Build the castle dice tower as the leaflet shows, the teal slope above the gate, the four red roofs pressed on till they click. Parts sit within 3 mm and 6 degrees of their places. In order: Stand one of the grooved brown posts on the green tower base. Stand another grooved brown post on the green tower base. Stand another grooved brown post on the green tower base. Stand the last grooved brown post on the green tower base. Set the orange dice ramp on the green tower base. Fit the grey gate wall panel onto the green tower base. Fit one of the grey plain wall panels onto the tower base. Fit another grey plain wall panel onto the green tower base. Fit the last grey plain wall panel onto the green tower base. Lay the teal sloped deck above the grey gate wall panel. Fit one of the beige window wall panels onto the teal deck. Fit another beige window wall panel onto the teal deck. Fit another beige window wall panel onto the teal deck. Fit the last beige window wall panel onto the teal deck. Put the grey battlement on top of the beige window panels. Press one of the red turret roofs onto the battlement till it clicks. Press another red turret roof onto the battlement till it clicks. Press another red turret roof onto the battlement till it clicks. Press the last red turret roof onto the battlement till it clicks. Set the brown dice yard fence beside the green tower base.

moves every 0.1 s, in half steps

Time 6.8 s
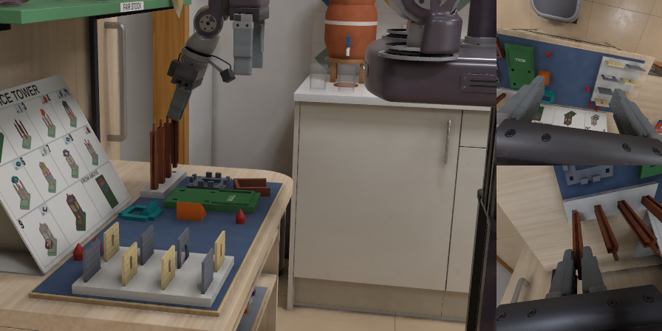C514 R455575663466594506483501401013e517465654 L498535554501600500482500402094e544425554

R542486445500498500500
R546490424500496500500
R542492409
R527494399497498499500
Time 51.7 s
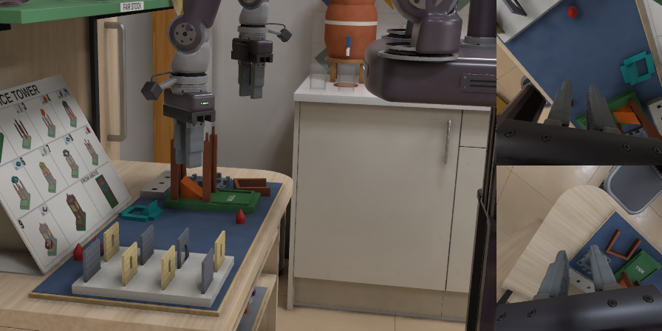C514 R498564676499600501564501423032e539451662 L473580565500600500435500576023e504460561

L504516419500460500500
L504514419500462500500
L504514416498462501500
L505514418497462499500
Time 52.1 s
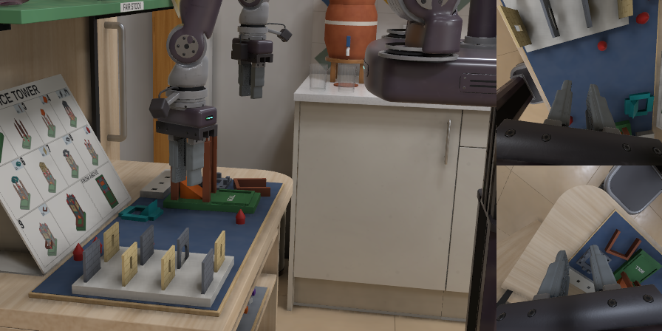C514 R498564676499600501564501423032e539451662 L473583550500600501418500558023e502463549

L504516419497460499500
L502516420498460501500
L504516424498464501500
L505518432500468500500
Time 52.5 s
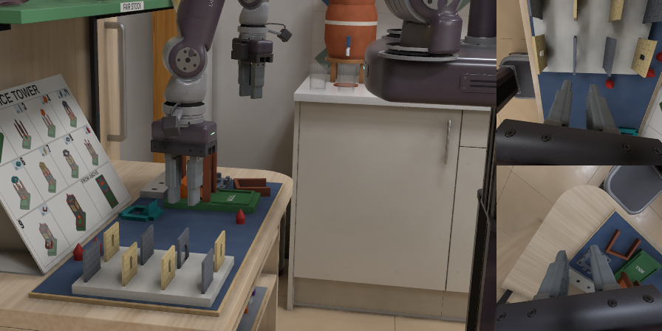C514 R498564675499600501564501423032e539451662 L474587531500600500404500530023e502466538

L502522452500476500500
L502524471498486501500
L502516487
hold
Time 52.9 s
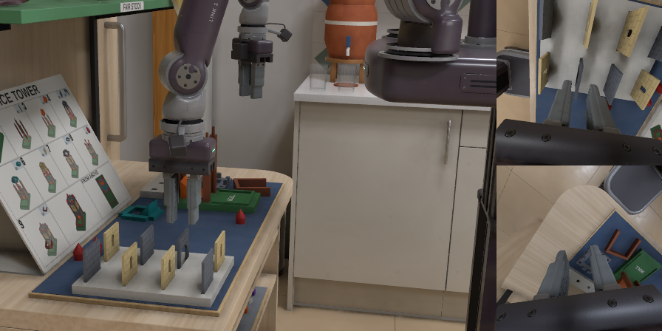C514 R498564675499600501564501423032e539451662 L474592524501600500402500518023e501471533

hold
hold
L503498501500500500500
L503500501
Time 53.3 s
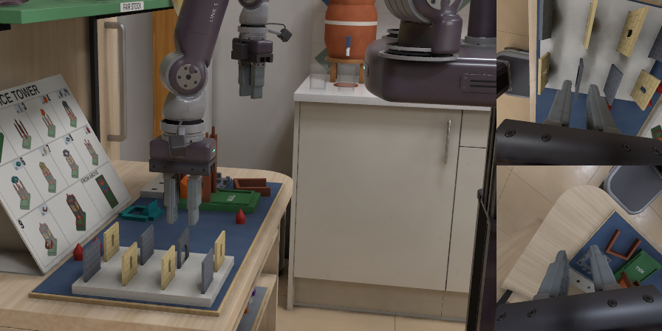C514 R499564675499600501564501423032e539451662 L474592524500600500402500518023e501471533

L502512499
L503526498
L504532500
L502526499499498503500
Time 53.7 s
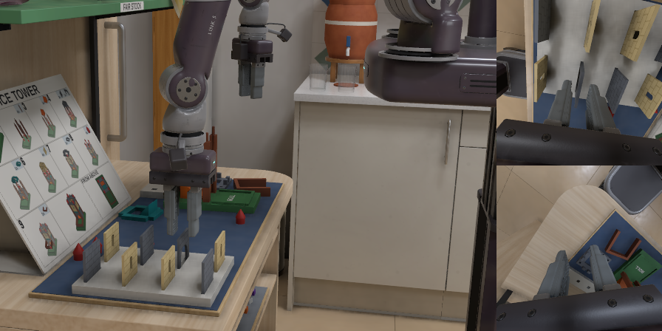C514 R498564675499600501564501423032e539451662 L474598524501600500402501518023e500475532

L503514501
hold
hold
L501498502500502500476
hold
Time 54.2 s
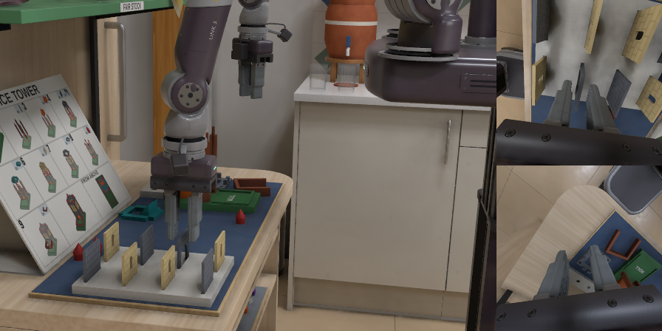C514 R499564675499600501564501423032e539451662 L474599524500600500402500517018e499477532

L503498501500500500500
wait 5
L501498502
hold
hold
hold
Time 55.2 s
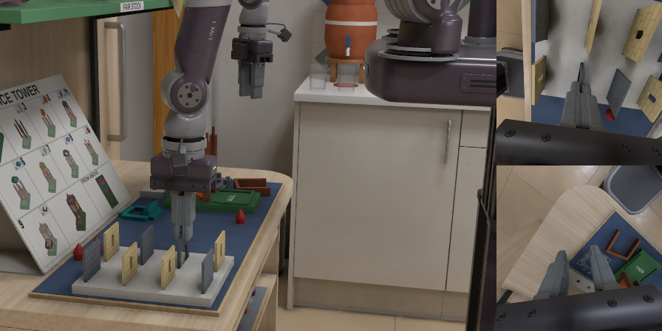C514 R498564675499600501564501423032e539451662 L474599524500600500402500517002e499477532

L503480501
L502460503
L503446517
L502438536
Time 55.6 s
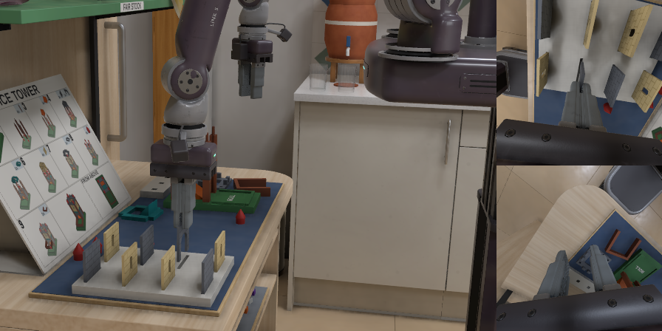C514 R498564675499600501564501423032e539451662 L474592525499600500402499517002e501471533

L502426555
L501416569
L501414578502498499500
L502414580
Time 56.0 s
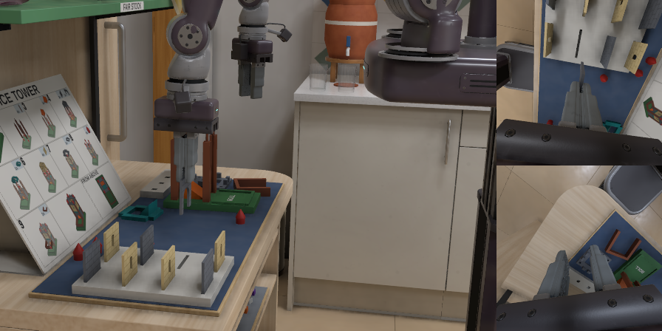C514 R498564675499600501564501423032e539451662 L474576538499600499401499517002e506457544

L504422586
L506434594
L508450604
L510464612
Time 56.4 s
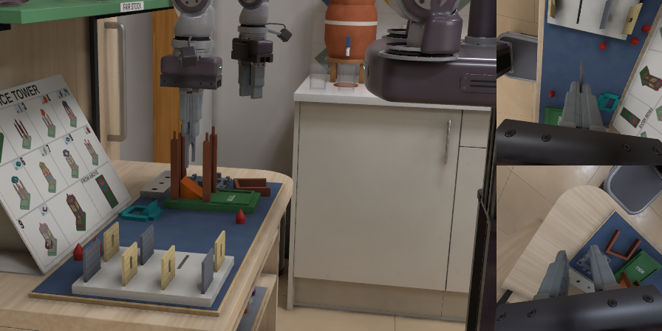C514 R499564675499600501564501423032e539451662 L474563557499600499401500516002e513447556

L512478616502498499500
L514486615
L512488616
L513490617502500499500
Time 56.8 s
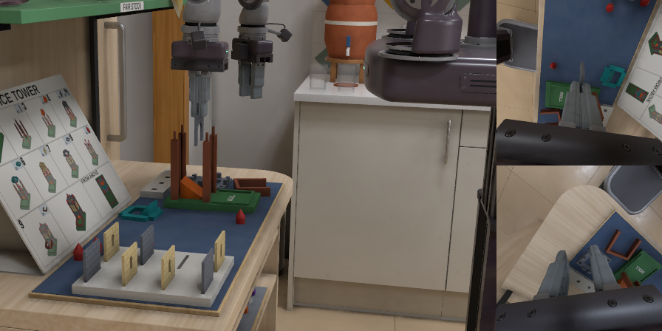C514 R498564676499600501564501423032e539451662 L477559580500600499401500515002e517445569

L513490617
L513490617502498499500
L512490609
L511494593
